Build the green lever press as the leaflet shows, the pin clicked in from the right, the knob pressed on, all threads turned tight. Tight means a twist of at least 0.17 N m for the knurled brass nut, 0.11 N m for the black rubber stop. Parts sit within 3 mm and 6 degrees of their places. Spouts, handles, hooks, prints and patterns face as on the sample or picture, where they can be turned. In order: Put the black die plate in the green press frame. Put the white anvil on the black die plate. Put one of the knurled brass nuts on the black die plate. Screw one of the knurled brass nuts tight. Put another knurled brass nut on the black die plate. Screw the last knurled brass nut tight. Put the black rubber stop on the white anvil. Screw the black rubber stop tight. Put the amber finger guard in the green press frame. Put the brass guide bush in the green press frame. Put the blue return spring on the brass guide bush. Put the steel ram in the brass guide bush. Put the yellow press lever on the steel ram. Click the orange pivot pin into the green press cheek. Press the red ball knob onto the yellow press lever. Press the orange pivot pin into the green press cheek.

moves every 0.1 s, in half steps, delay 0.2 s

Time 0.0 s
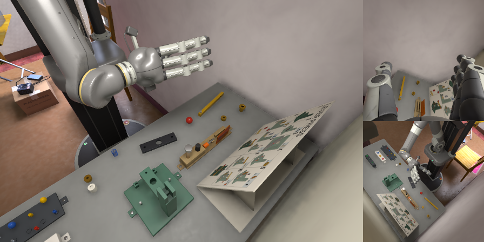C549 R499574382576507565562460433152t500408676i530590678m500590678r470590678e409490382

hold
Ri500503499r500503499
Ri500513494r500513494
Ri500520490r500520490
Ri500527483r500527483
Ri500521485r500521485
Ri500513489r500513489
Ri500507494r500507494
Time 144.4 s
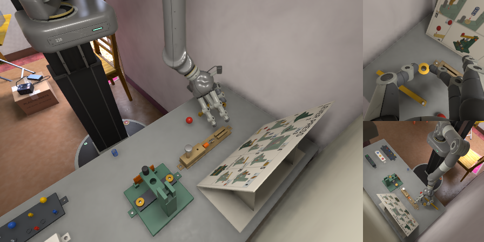C549 R537640393569571482474500403024t500476676i530601674m500523678r470601674e481495428

R431480425499522501500i500494503r500494503e492482470
R430480426500524500500e492484468
R430480426500524500500e491484466
R430480426500522500500e491486466
R431480425500522500500
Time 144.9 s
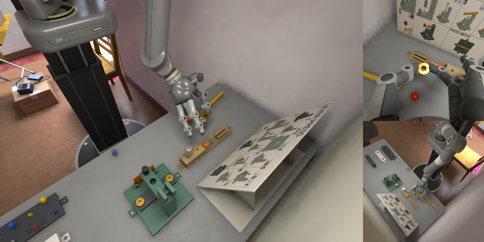C549 R519635375564571469456500410024t500476676i530596676m500523678r470596676e479490421

R431480425500524500500
R430480423500524500500e488486461
R428480425500522500500e488488463
R430480426499522501500
R432480423499524501500
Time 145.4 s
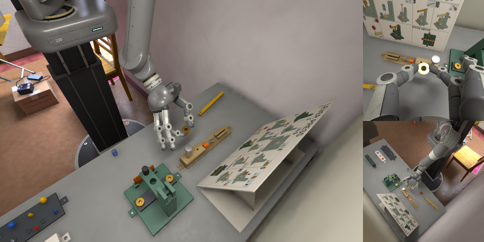C549 R497629351555571455436501423024t500476676i530595676m500523678r470596676e475485407

R438480420500524500500e480486455
R441480415500522500500e481488456
R455480409500520500500e480490458
R469484406499520501500e480494458
R483498411499516501500e490508462
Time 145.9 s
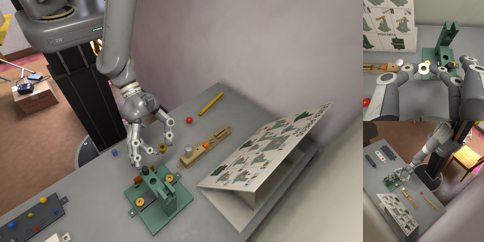C549 R481624331545571446423500437024t500476676i530595676m500523678r470596676e471482397

R493514427500512500500
R499524460500508500500
R500526489
R501516501
hold
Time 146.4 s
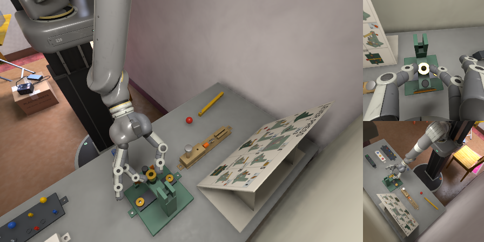C549 R477625311537571440415500448024t500476676i530595676m500523678r470596676e469485386

hold
hold
hold
R500502500
R500504500
R501504501
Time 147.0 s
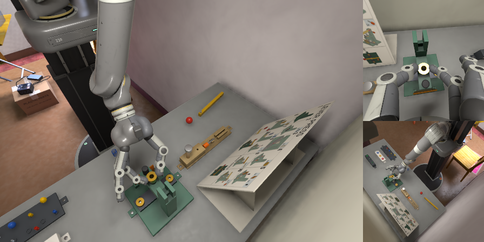C549 R477627311537571440415500448024t500476676i530595676m500523678r470596676e470487386

R501504501
R499506501
R497506500
R499506499
R500506500
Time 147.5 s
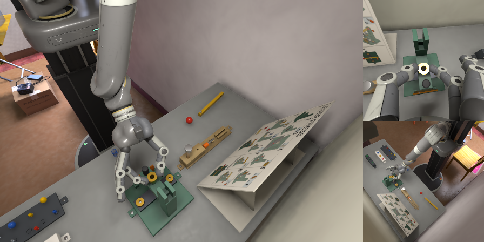C549 R477629311537571440415500448024t500476676i530595676m500523678r470596676e470488386

hold
hold
hold
R500504500
R500510500
R500514500
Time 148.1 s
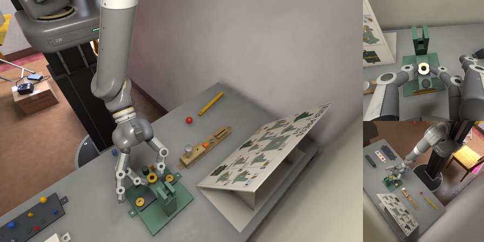C549 R477630311537571440415500448024t500476676i530595676m500523678r470596676e471490385

R500514500
R500512500
R500508500e507510501
R500504500e506508503
R499504501e501504499
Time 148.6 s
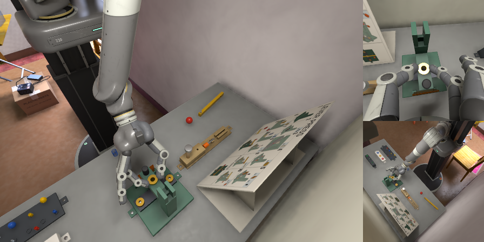C549 R477633311537571440415500448024t500476676i530595676m500523678r470596676e472493384

R499502501e500502500
Re501502501
hold
hold
Rt500508498i500499500m500489497r500499500
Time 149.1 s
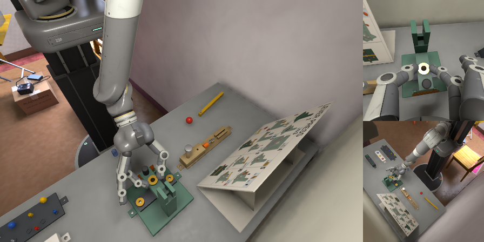C549 R477634311537571440415500448024t500476676i530595676m500523678r470596676e473494384

Rt500503499i500499500m500496499
Rt500499500i500501500m500501500r500501500
Rt500498500i500501500m500502500r500501500
Rt500497500m500503500
Rt500496500m500504500
Rt500493500i500514492m500507500r500514492
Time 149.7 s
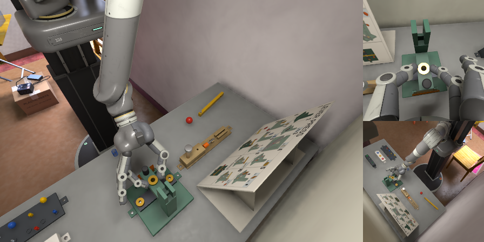C549 R477634311537571440415500448028t500474676i530596676m500525678r470596676e473494384

Rt500495500i500517490m500507500r500517490
Ri500516490m500503500r500518489
Ri500515489m500499500r500515489
Ri500512491m500499500r500512491
Ri500509493m500499500
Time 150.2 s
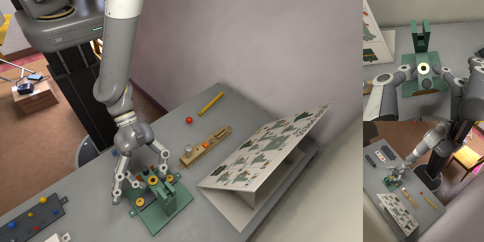C549 R477634311537571440415500448041t500468676i530613666m500532678r470614665e473494384

Ri500505496r500504496
hold
Rr500502498
Ri500501499
R497490506
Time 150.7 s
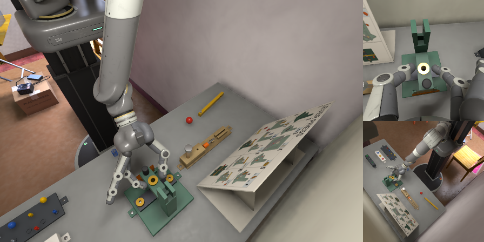C549 R477634311537571440415500448040t500468676i530624658m500531678r470620661e473494384

R490478513500498500500
R472472523500490500500
R454472530497480500500e479478482
R441482532497472500500e477496464
R434496534497466500500e476516441
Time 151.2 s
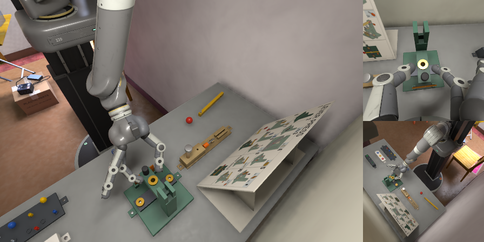C549 R473629315540571441418500443040t500468676i530625657m500531678r470623659e471490384

R424508541497464500500e473534424
R417516548496464499500e470550413
R415520556497468497500e465562407
R415524562499470499500e456570407
R416528564499472499500e449578409
